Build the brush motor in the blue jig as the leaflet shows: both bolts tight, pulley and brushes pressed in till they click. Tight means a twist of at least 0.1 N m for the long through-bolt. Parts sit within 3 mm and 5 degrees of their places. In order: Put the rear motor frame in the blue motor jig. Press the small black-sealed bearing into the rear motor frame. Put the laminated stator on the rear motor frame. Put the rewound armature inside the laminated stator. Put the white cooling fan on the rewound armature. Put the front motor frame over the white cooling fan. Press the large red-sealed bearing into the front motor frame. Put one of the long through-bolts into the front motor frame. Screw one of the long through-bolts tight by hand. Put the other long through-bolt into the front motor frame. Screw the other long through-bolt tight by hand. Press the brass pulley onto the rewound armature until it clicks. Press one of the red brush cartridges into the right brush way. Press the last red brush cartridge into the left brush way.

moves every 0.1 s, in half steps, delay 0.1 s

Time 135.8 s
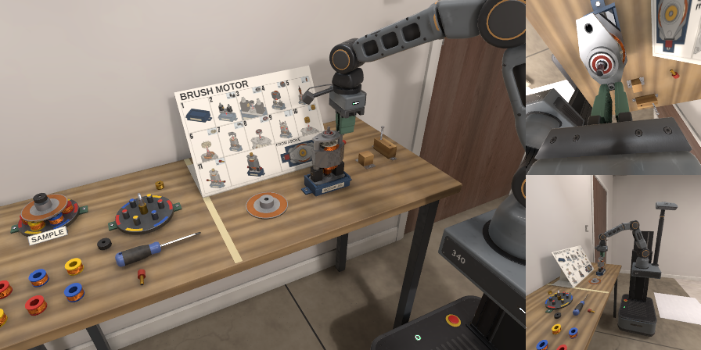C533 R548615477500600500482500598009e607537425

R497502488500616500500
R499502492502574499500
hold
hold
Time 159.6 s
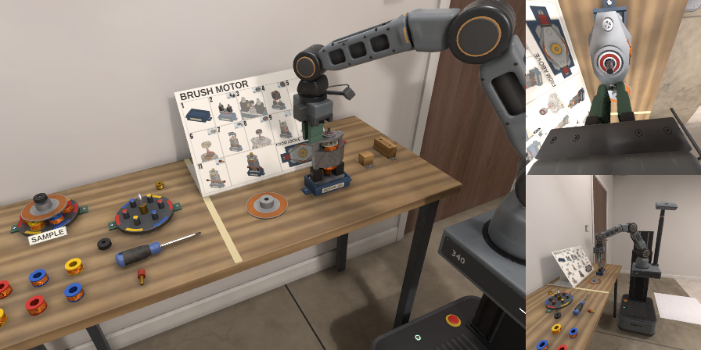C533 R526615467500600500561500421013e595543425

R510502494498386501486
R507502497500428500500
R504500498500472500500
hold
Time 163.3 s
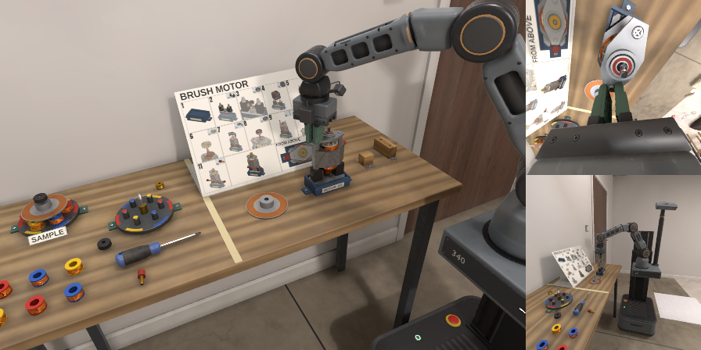C533 R526615467500600500576500435009e596542425

R490500513502624499500
R493500516502622499500
R497500514502622499500
R499500513502616499510
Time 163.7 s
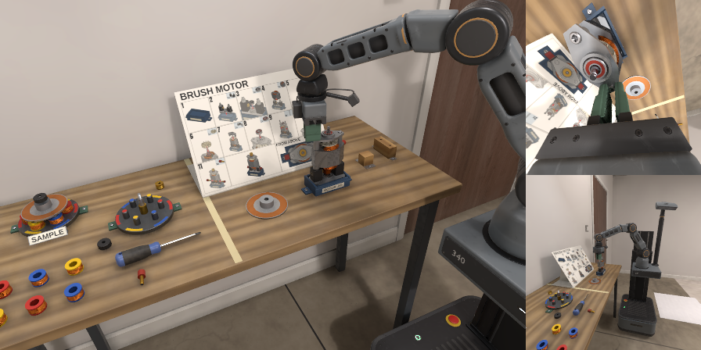C533 R525615469500600500497500400009e594543426

R499500509502574499504
R498500505500520500500
R497498497500456500500
R498498490500406500500
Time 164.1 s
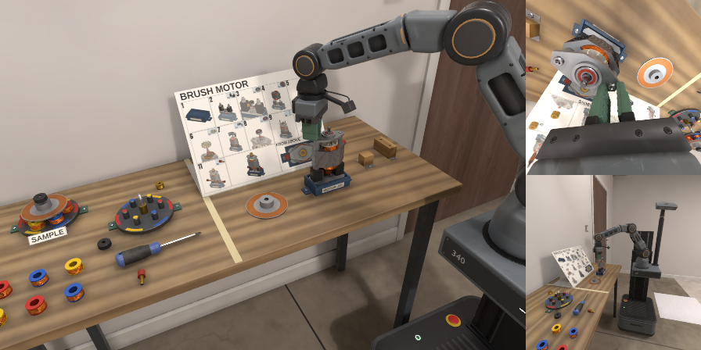C533 R525615471500600500460500408018e594544427

R500498485498382501500
R501498487498380501500
R504500488498378501500
R508500488498378501500
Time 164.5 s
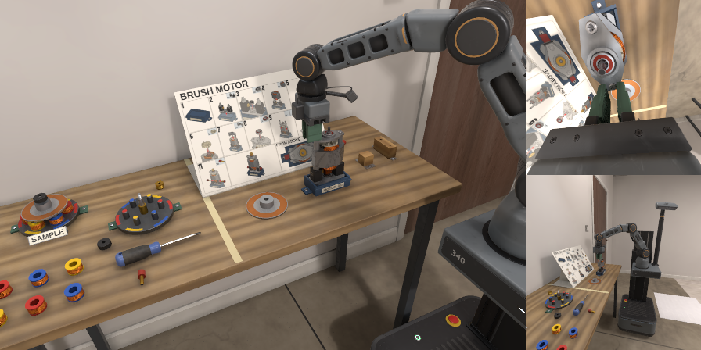C533 R525615468500600500542500409014e594543426

R511500491498378501500
R510502494498386501486
R507502495498428501500
R502500499500472500500
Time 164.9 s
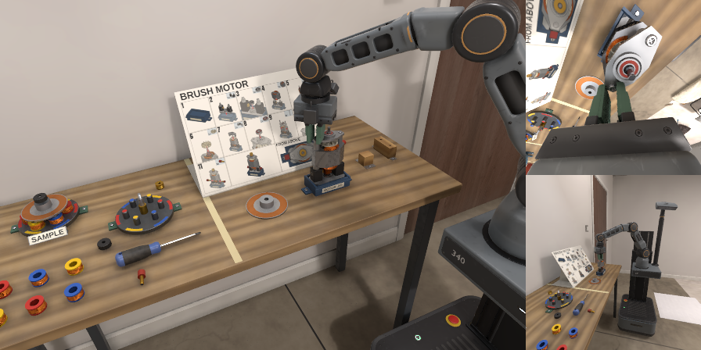C533 R527615466500600500595500470013e596542424

hold
R500500500
hold
R498500501501508502500
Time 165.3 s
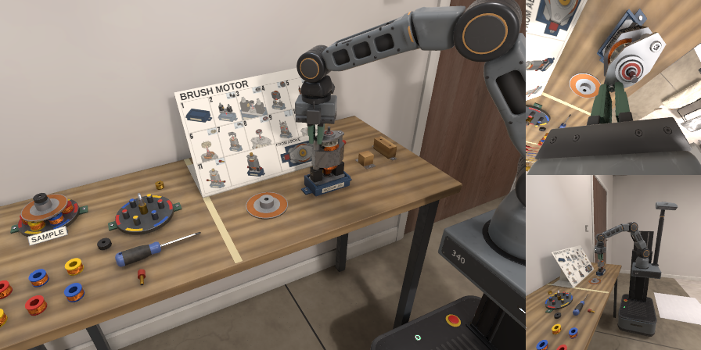C533 R527615466500600500597500475009e596541424

R493500503501550502500
R490500506500596500500
R489500509502618499500
R489500511502622499500
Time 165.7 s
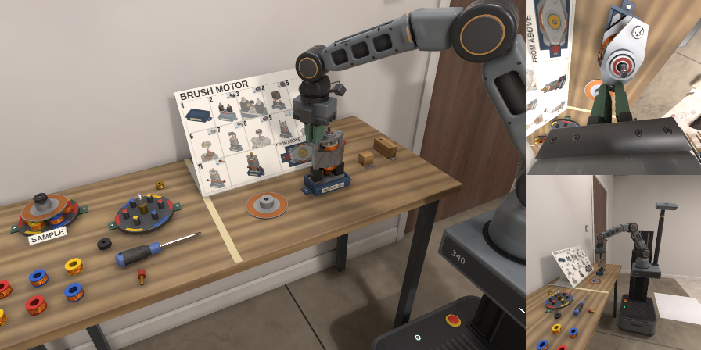C533 R526615467500600500576500435009e596542425

R490500513502622499500
R493500516502622499500
R498500516502622499500
R500500515504614500510
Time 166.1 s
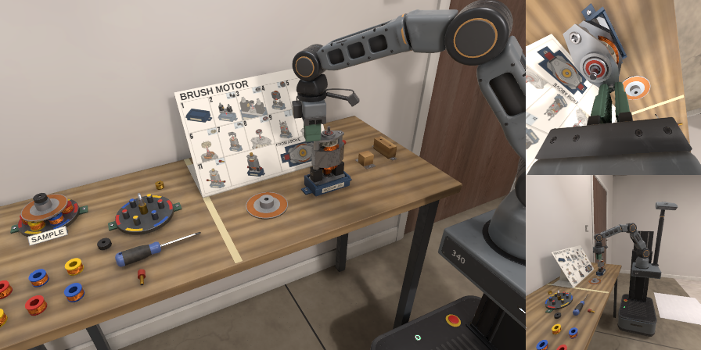C533 R525615469500600499497499400009e594544426

R500500511504574500504
R498500505503522501500
R497498497500456500500
R498498490498406501500
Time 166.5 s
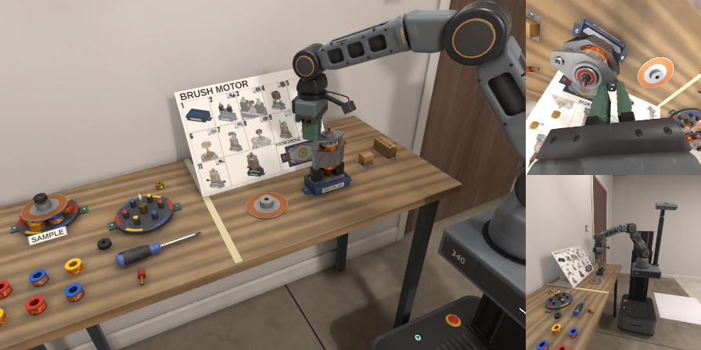C533 R525615471500600500460500408014e594544427

R498498486498382501500
R501498487498378501500
R505500487498378501500
R508500488498378501500
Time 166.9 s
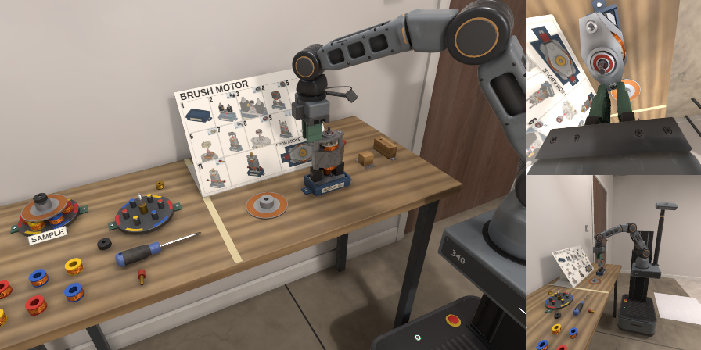C533 R525615468500600500542500409014e594543426

R511502491498378501500
R510502494498388501486
R507502497500428500500
R502500499500472500500
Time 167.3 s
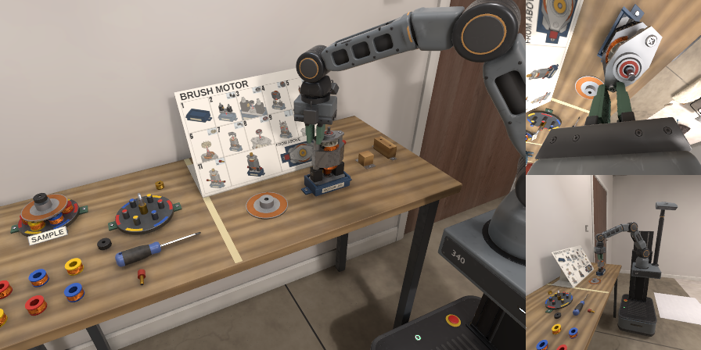C533 R527615466500600500595500469013e596542424

hold
hold
hold
R498500501501510502500
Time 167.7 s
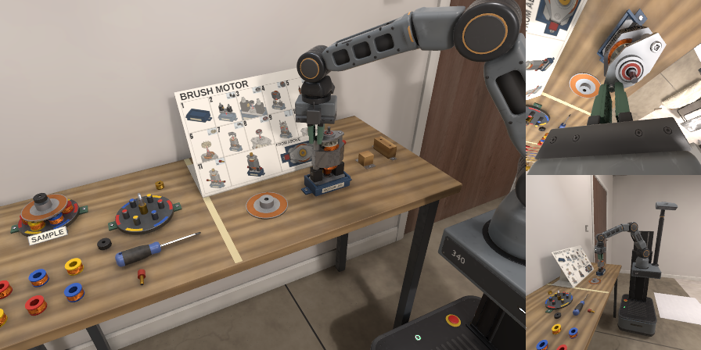C533 R527615466500600500597500475009e596541424

R493500503501550502500
R489500505502594499500
R489500509502618499500
R489500511502622499500
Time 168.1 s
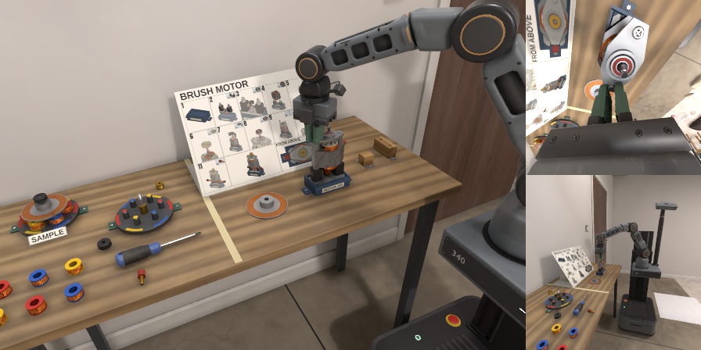C533 R526615467500600500576500435009e596542425

R491500515502624499500
R493500516502624499500
R497500514502622499500
R499500513502616499510
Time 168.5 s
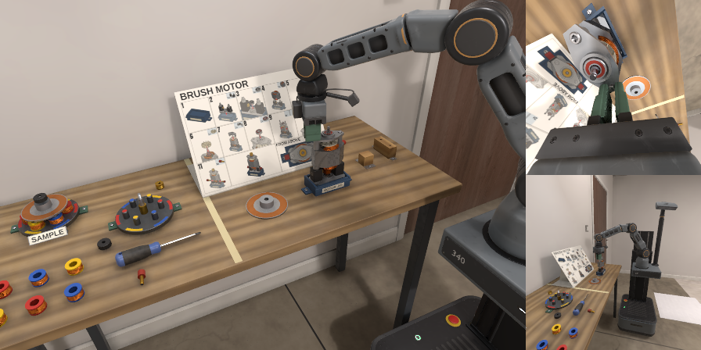C533 R525615469500600500497500400009e594543426

R499500509502574499504
R498500505502520499500
R497498497501456502500
R498498490498406501500
